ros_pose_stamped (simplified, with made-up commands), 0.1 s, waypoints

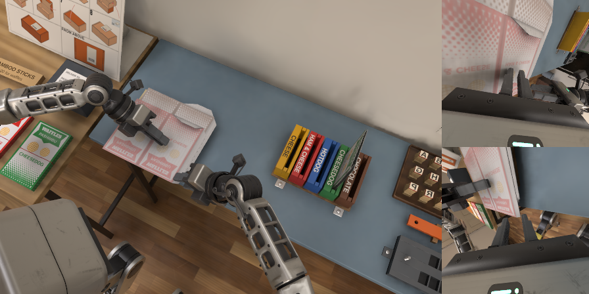R 419 33 54, -17 72 -67, 15 -65 -74, 27. L 471 156 43, 18 -67 -72, 16 -71 69, 11. Base. Camera 254 -224 906, 32 26 -91, 63 -77 0
right_pose: {position: {x: 0.4193, y: 0.0332, z: 0.0544}, orientation: {x: -0.908, y: -0.105, z: 0.045, w: 0.403}}
right_gripper: {position: 0.0265}
left_pose: {position: {x: 0.4707, y: 0.1560, z: 0.0426}, orientation: {x: 0.922, y: 0.107, z: 0.053, w: 0.368}}
left_gripper: {position: 0.0106}
base: {forward: 0.0000, left: 0.0000, turn_left: 0.000}

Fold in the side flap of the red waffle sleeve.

right_pose: {position: {x: 0.4205, y: 0.0336, z: 0.0538}, orientation: {x: -0.911, y: -0.106, z: 0.047, w: 0.396}}
left_pose: {position: {x: 0.4690, y: 0.1560, z: 0.0235}, orientation: {x: 0.928, y: 0.107, z: 0.039, w: 0.356}}
left_gripper: {position: 0.0130}
base: {forward: 0.0001, left: 0.0000, turn_left: -0.001}
